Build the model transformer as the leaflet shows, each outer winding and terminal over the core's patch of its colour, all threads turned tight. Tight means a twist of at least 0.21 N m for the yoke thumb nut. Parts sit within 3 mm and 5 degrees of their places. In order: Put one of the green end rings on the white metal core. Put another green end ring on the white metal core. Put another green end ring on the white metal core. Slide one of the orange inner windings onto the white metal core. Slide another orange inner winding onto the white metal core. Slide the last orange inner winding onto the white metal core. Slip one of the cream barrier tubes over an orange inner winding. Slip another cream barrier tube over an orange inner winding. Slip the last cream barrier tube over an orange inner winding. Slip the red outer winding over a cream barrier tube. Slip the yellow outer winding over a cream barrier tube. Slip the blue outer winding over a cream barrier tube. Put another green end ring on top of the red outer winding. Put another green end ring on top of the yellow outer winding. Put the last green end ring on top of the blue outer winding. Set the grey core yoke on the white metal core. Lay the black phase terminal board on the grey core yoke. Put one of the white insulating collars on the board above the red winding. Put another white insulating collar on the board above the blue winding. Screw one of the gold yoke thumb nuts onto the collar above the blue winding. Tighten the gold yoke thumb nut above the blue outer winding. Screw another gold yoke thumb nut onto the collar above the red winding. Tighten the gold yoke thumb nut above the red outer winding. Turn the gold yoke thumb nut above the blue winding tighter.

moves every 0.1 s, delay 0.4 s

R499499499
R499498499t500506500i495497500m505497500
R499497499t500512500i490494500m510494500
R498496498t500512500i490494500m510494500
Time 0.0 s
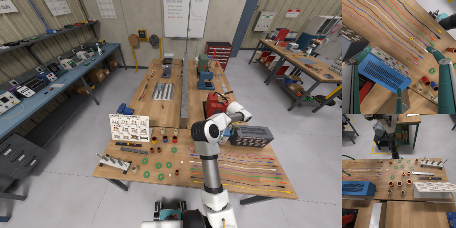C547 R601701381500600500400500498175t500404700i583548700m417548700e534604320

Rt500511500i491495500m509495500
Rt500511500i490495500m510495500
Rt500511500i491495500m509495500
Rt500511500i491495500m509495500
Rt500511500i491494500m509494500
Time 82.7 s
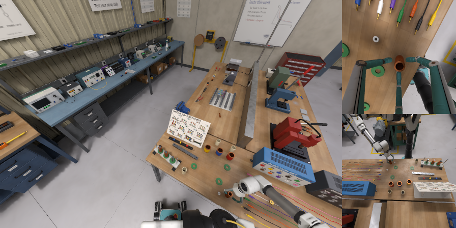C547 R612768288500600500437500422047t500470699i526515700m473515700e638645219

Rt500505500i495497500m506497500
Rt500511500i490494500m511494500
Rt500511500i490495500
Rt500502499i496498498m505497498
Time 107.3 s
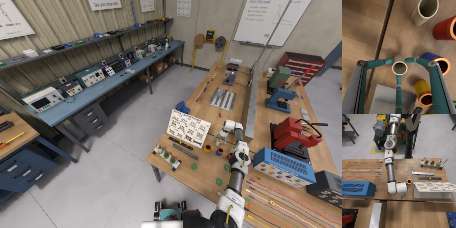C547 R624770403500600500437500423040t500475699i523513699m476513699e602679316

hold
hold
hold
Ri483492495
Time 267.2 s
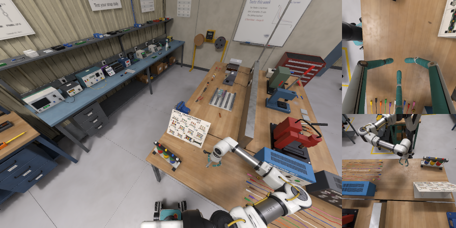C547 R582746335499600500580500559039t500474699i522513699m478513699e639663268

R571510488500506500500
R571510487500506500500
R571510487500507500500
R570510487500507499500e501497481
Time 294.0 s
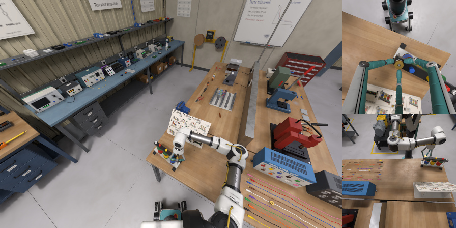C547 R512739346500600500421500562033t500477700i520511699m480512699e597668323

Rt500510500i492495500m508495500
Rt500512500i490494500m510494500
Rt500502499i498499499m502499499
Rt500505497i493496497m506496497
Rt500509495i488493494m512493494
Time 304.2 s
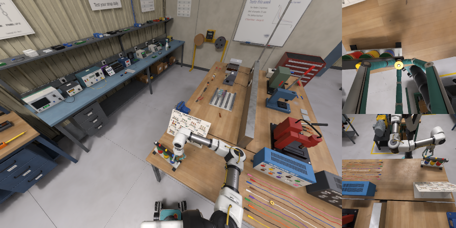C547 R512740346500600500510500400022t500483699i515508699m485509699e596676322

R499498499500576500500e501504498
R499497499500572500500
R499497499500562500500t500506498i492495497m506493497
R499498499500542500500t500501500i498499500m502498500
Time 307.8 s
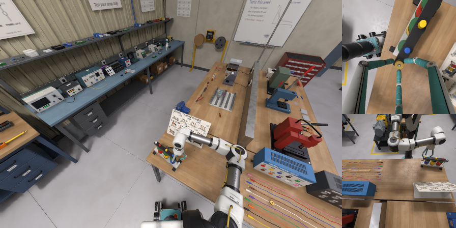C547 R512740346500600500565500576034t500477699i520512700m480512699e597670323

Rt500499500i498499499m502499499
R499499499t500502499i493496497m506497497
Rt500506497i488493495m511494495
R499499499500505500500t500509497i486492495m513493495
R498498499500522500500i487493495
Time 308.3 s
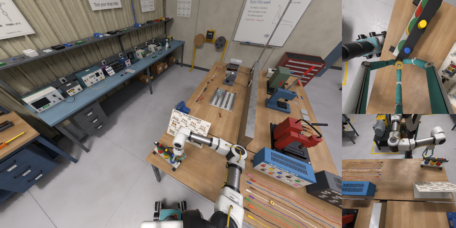C547 R512740346500600500565500576023t500483700i517509700m484509700e597670323

R498498499500541500500
R498498499500558500500
R499498499500568500500m512492495
R499498499500574500500
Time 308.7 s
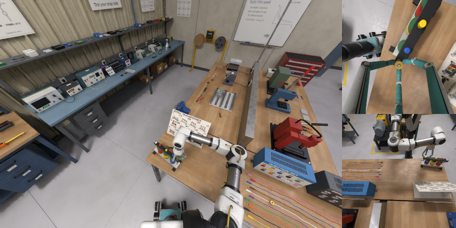C547 R512740346500600500567500574022t500483699i516509699m485509699e597670322

R499498499500576499500e503504498
R498498499500577499500
R498498499500578499500
R499498499501578500500
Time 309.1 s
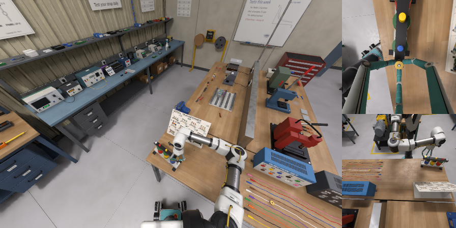C547 R512740346500600500594500533022t500483699i516509699m485509699e597672322

R499498499501578500500
R499498499501578500500i487494495m511492495
R499498499500578500500
R499498499500578500500e501505498
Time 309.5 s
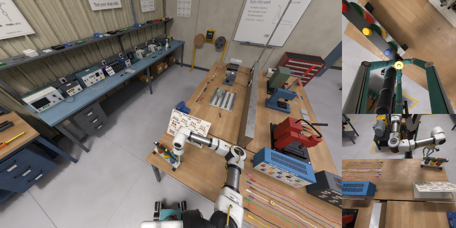C547 R512740346500600499588500453022t500483699i516509699m485509699e597673322

R499498499500578500500
R499498499500578500500
R499498499500577500500
R499498499500577500500
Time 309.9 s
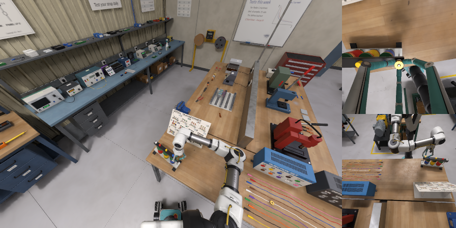C547 R512740346500600500514500401022t500483699i515509699m485509699e597676322

R499498499500576500500
R499498498500572500500m511491496
R499498498500562500500
R499498498500542500500e501501499
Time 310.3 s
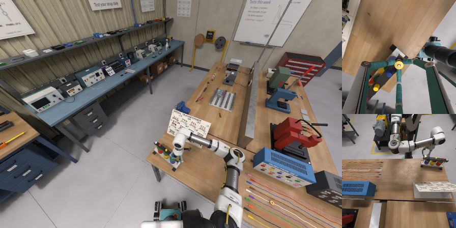C547 R512740346500600500444500417022t500483699i515509699m485509699e597678321

R499498498500523500500i486496496m510490496
hold
hold
hold
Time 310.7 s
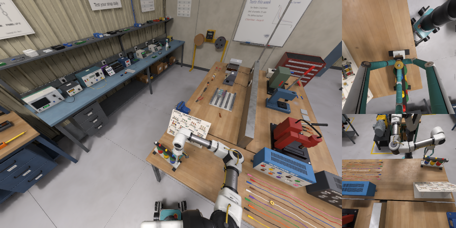C547 R512740346500600500401500487022t500483699i516508699m485509699e596681321

hold
Rt500505498i492496497m507494497
Rt500501500i498499500m502499500
Rt500499500i501500500m499500500
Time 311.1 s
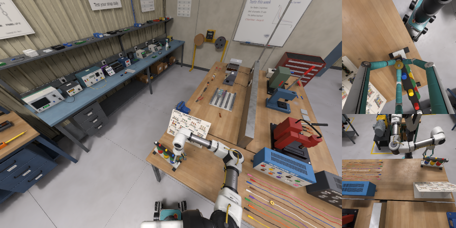C547 R512740346500600500400500500022t500483699i515509699m485509699e596681321

Rt500499500i501501500m499501500
Rt500498500i501501500m498501500
Rt500498500i502501500
Rt500497500i503502500m497501500
Rt500497500i504502500m497501500
Rm498501500
Rt500498501m499501500
R499497499t500497501i502501500m498502500
R499492499i502501500
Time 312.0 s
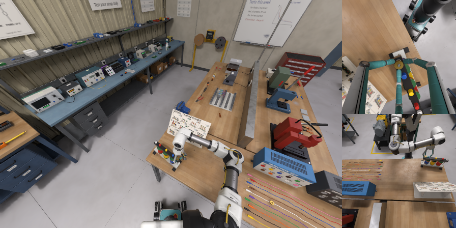C547 R512740346500600500400500500031t500478699i519511700m481511700e596680321

R502485498500499500500t500498500
R509479495500495500500
R520476491500490500500
R534480485500482500500
R547487480500476500500
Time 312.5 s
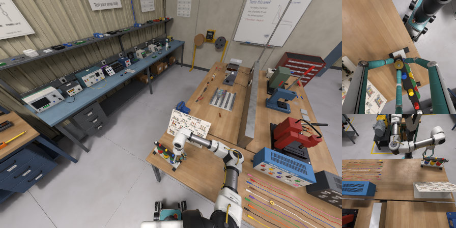C547 R512739346500600500400500500038t500474700i522513700m478513700e596680321

R558497476500471499500
R564504474500468499500
R566509472500467499500
R567511471499466499500
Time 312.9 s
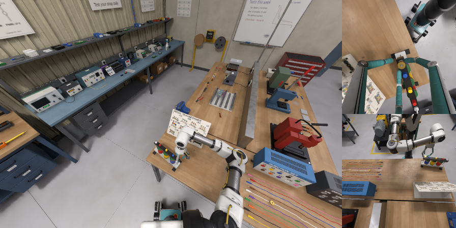C547 R519733343500600500401500488039t500474700i523513700m477513700e605676316

R567512471499466500500
R567512472499465500500
R567512472500465500500
R568511472500465499500
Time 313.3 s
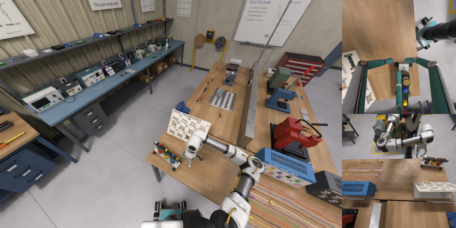C547 R536733337500600501408500460039t500474700i523513700m477513700e618675305

R568511472500465499500
R567511472500465499500
R567512472500465499500
R568512472500465499500
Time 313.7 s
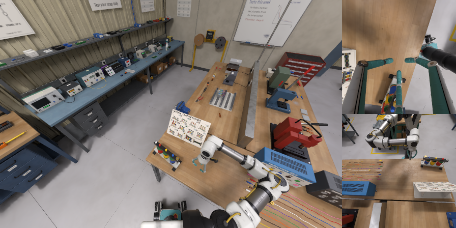C547 R560738327499600500433500426039t500474700i523513700m477513700e636669276

R568511472500465500500
R568511472500465500500e501467430
R568511472500465500500e497470436
R568511472501465500500
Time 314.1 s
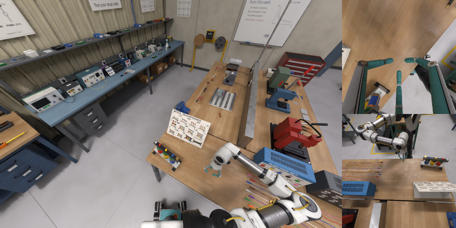C547 R579742320500600500460500408039t500474700i523513700m477513700e641663258

R568512472501465499500
R568512472500465499500
R568512472500465499500
R568512472500465499500e491487469
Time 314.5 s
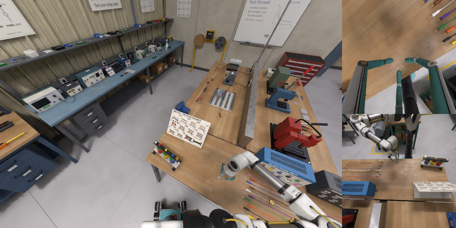C547 R600746312500600500497500400039t500474700i523513700m477513700e642652237

R568511472500465500500e492491473
R568511472500465500500e493495477
R569511472501465499500e495499484
R568512473501465499500e497503488
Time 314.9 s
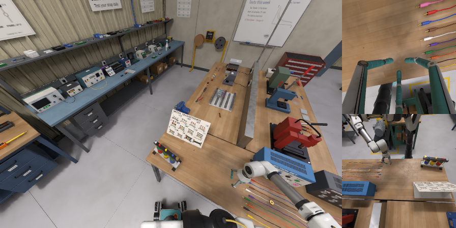C547 R622750304500600500534500406039t500474700i523513700m477513700e639645223

R568512472500465499500
R567513473500465499500
R567515473500466499500
R567517473500466499500
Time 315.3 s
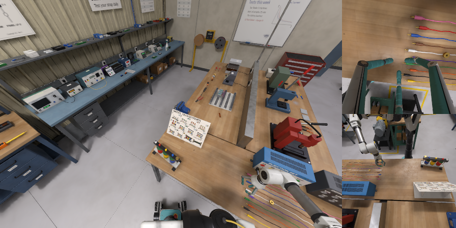C547 R643754296499600500566500425039t500474700i523513700m477513700e637642215

R565520474500466499500e506522510
R562523475500468499500
R554525478500471499500
R544523482500477499500
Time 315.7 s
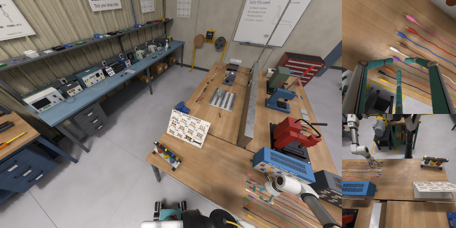C547 R665759287500600500589500454039t500474700i523513700m477513700e636644213

R530519488500484499500
R517513493500490499500
R508507496
hold
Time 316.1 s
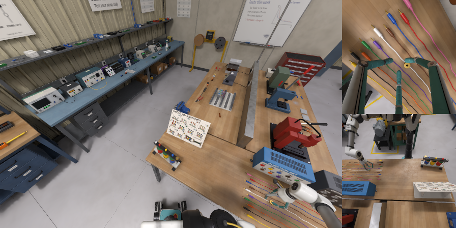C547 R686767279499600500599501490039t500474700i523513700m477513700e638651217

hold
R498499500
hold
hold
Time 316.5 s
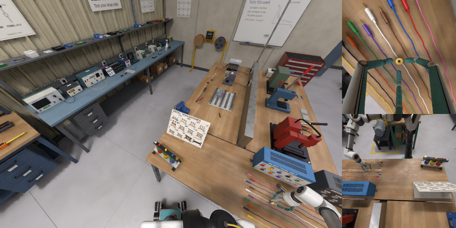C547 R693772276500600500600500501039t500474700i523513700m477513700e638653219

hold
hold
R497498501
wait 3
R497501500
R497505500
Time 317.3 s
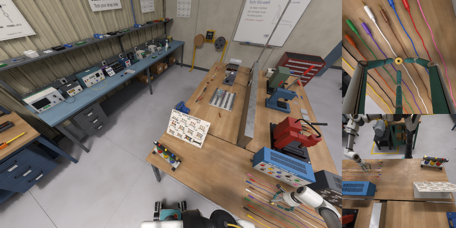C547 R693772276500600500600500502039t500474700i523513700m477513700e638653219

R498510500
R498515500
R498517500
R498516500
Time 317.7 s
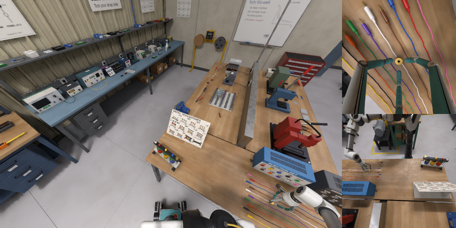C547 R693772276500600500600500502039t500474700i523513700m477513700e638653219

R498512500
R498507500
R498503499
hold
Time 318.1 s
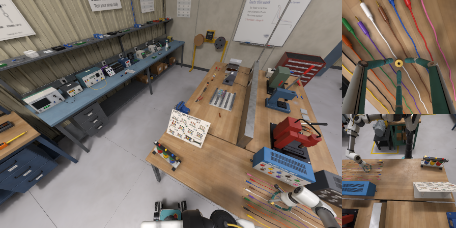C547 R692777276500600500600500502039t500474700i523513700m477513700e639654221

hold
Rt500503500i497498500m503498500
Rt500509500i493496500m508496500
Rt500502500i498499500m502499500
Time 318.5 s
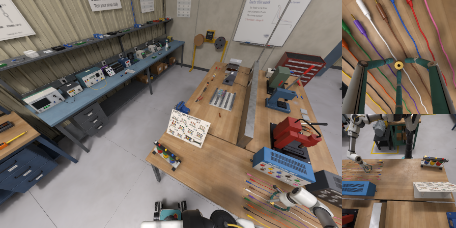C547 R693780276500600500600500502039t500474700i523513700m477513700e639655223

Rt500506498i493496498m507496498
Rt500503500i498499500m502498500
Rt500504500i496498500m504498500
Rt500499500i498499500m502499500
Rt500504498i493496497m508495497
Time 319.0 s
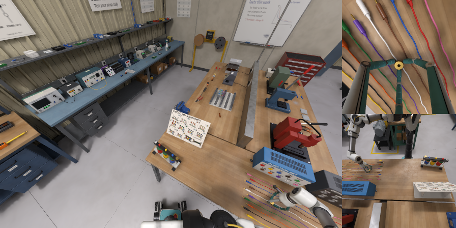C547 R693780276500600500600500502028t500480700i518510700m483510700e639655223

Rt500508497i488493495m513492495
Rt500510497i488493495
Rt500509497i488494496
hold
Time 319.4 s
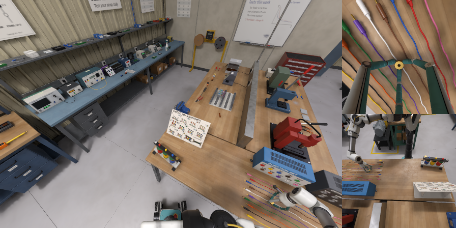C547 R693780276500600500600500502024t500481699i516509700m484510700e639655223

hold
R498496500m513492495
R497492500
R491484503500498500500
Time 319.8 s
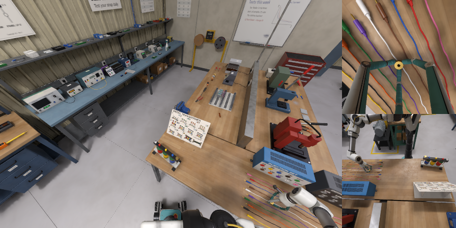C547 R693780276500600500600500502022t500482698i515508698m485509699e639655223

R484476506500496500500
R472467512500493500500
R462461517500491500500e495489483
R452459522500488500500
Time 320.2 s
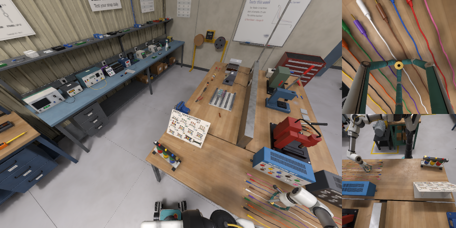C547 R692779276500600500600500502022t500482698i515508698m485509699e639655223

R445460526500486500500
R440466529500485500500t500507498i488495496
R437473531500484501500
R434480532500483501500e502500507
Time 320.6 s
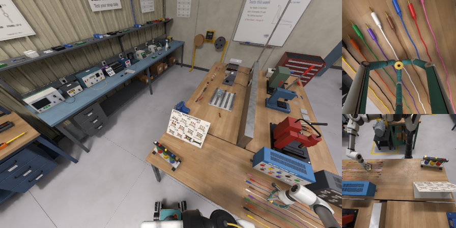C547 R686771280500600500600500508022t500482698i515508698m485509699e638651218

R433484533500483501500
R431487533500482500500
R431488534500482500500
R430489533500482500500
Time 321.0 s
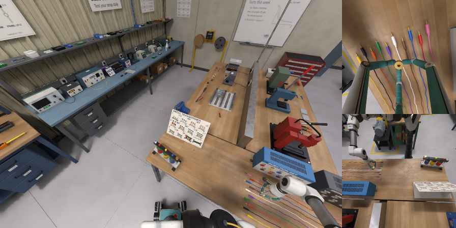C547 R669761288501600500597499523022t500482698i515508698m485509699e636647214

R430490533500482501500e507512529
R430490533500483501500
R431490533500483501500
R431489533500483500500
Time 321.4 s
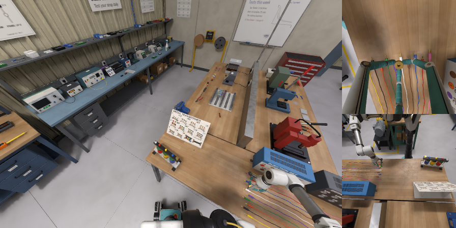C547 R648756299501600500591499541022t500482698i515508698m485509699e638647217

R431489532500482500500
R431489532500482500500
R431489532500482501500
R431489533500482501500
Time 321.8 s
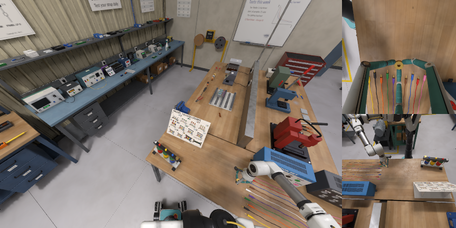C547 R627753309500600500582500558022t500482698i515508698m485509699e640649226

R430489533500482500500e496522563
R430489533500482500500i488496496e491520566
R430489532500483500500e486518568
R430489532500483500500e482517568
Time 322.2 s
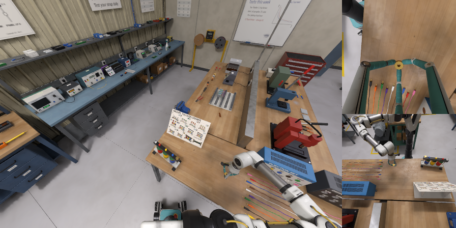C547 R606750320500600500569500572022t500482698i515508698m485509699e642656241

R431489532500483500500
R431489532501482500500
R431489532501482500500
R431489532501482500500
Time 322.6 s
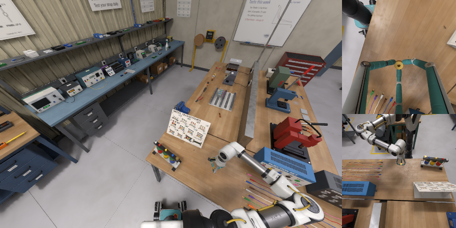C547 R581747331500600500552500586022t500482698i514509698m485509699e638665268

R431489532500482500500
R430489532500482500500
R430489532501482500500
R430489531501483500500e449500553
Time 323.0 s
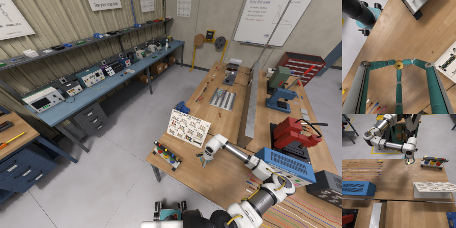C547 R563744340500600500537500593022t500482698i514509698m485509699e631669285

R431489531501483500500
R431489532501482500500
R431490532501482500500
R431489532501482500500
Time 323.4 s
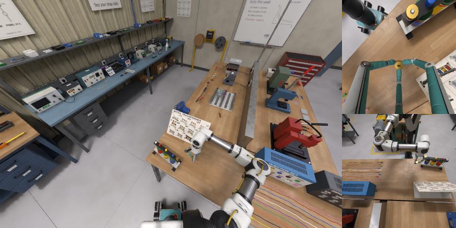C547 R542742351500600500518500598022t500482698i514509698m485509699e617672305

R431489531501482500500m514492494
R431489531501483500500
R431489532501483500500
R431489532500482500500
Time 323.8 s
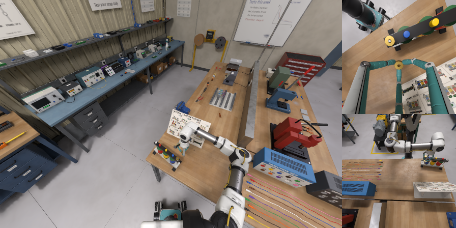C547 R518739362500600500496500600022t500482698i514509698m485509699e594671324

R431489532501482501500
R431489531501482501500
R433490530501483501500
R439492528501484500500
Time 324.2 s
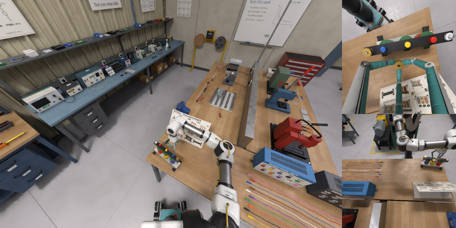C547 R498736373500600500477500597022t500482698i514509698m485509699e573669333

R448496523501487500500
R462499517501490500500
R476501510
R487501505
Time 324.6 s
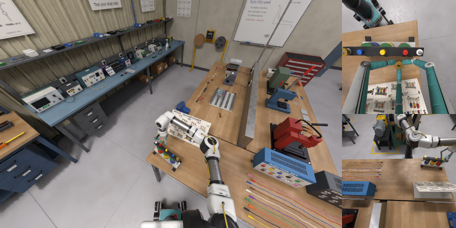C547 R477733383500600499459501591022t500482698i514509698m485509699e550665337

hold
R497499500501499500500
R499499499
hold
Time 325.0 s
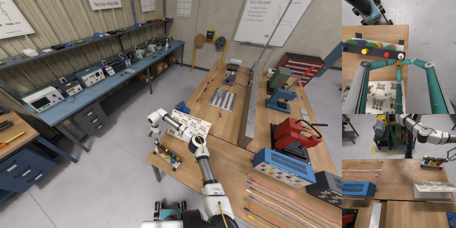C547 R466733388500600499450501587022t500482698i514509698m485509699e539664337

hold
hold
hold
R500499497
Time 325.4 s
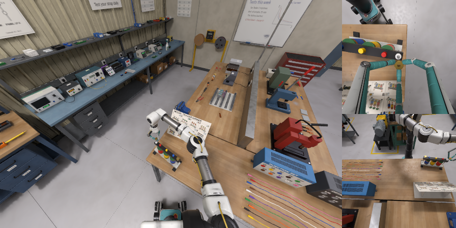C547 R465733389500600500449500586022t500482698i514509698m485509699e537664336

Ri489494496
hold
hold
hold
hold
